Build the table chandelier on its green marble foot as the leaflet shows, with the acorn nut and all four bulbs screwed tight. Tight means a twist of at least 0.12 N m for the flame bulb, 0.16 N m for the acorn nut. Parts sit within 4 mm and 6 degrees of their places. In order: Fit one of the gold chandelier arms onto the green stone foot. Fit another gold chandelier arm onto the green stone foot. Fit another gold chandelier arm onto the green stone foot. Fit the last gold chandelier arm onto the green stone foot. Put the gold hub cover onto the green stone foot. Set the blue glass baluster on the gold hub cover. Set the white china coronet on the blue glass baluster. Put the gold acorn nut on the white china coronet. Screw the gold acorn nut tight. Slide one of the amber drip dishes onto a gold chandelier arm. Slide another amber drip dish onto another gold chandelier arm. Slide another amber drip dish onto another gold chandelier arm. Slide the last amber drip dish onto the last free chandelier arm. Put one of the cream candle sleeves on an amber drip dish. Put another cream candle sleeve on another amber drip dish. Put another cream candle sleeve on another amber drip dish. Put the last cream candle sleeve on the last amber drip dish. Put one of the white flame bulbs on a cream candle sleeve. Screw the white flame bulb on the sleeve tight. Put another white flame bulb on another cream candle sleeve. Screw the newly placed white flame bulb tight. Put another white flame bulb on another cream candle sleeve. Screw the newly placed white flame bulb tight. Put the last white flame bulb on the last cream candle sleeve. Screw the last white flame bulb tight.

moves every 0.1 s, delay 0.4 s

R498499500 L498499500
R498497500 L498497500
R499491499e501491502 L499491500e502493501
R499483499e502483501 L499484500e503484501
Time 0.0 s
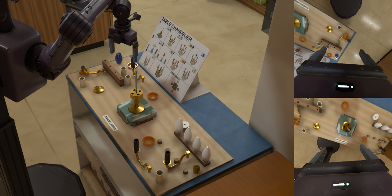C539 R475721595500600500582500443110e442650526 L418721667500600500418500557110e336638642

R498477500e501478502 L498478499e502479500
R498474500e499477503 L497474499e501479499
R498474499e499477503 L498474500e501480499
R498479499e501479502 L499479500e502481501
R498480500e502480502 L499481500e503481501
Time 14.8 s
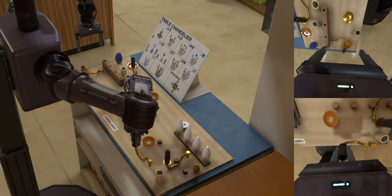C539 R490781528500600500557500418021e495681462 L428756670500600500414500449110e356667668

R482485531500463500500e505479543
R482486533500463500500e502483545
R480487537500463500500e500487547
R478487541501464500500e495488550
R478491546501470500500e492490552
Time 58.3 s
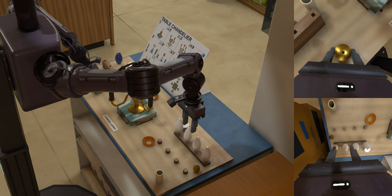C539 R542756525500600500448500585043e497661471 L440801642544588485467500405058e353691668

L499499500500488500500
L499499500500489499500
L500499500500492499500
L499500500500496500500
hold
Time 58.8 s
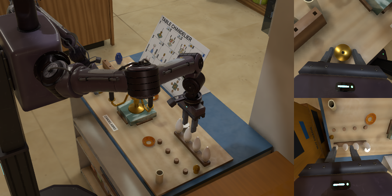C539 R542756525500600500448500585043e497661471 L440801642545588488475500403062e353691668

hold
hold
L500499499500500500460
L500499499500500500460
L499499500500500500460
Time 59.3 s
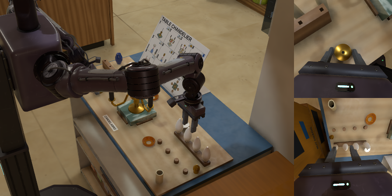C539 R542756525500600500448500585043e497661471 L440801642547588494487500401062e352691668

hold
L499499499500500500460
L499499499500500500490
L500499499500500499490
L500499500500500499490
hold
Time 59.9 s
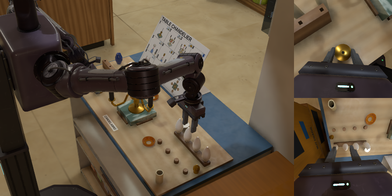C539 R542756525500600500448500585043e497661471 L440801642546588494487500401051e352691668

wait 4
L499488499
L499475499
L501461497
L505449494
L510443490500501501500
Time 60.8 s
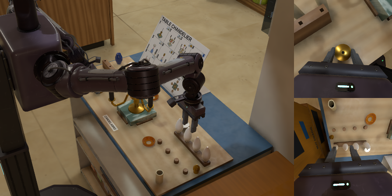C539 R542756525500600500448500585043e497661471 L440801642547588494487500401051e352691668

L516443485
L522446479
L527449475e538488513
L531452472
L534455469501501500500
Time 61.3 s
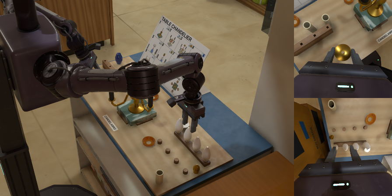C539 R542756525500600500448500585043e497661471 L442778640547588493486500401051e344686666

L536461465
L538464464
L540469463e566477490
L540474462e564479483
L540481462e559482478
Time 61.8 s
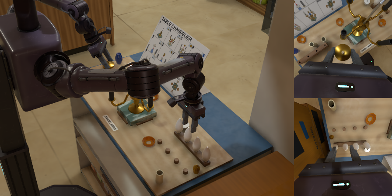C539 R542756525500600500448500585043e497661471 L458751626546588493485500401051e364679671

L537490465
L526501475
L513509486
L504507496
hold
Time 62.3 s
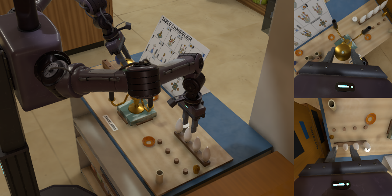C539 R542756525500600500448500585043e496661471 L481736606546589494485501401051e400667665

hold
hold
L499503500
L499506501
L499507502
